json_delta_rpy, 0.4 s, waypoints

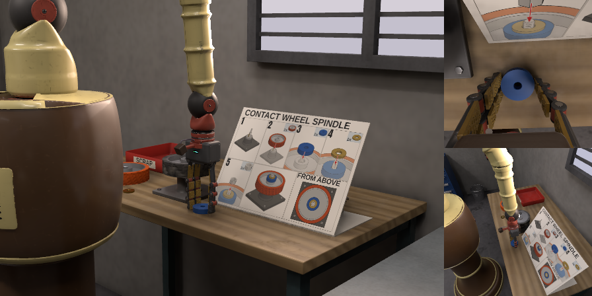R 352 -269 23, -1 0 -100, -37 -93 0, 54. Base. Camera -1100 -894 512, 91 36 -21, 36 -93 0

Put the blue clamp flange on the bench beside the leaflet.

{"arm": {"position": {"x": 0.2, "y": 0.0, "z": -0.7}, "grip": 0.53}, "base": {"forward": 0.1, "left": -0.3, "turn_left": 0.0}}
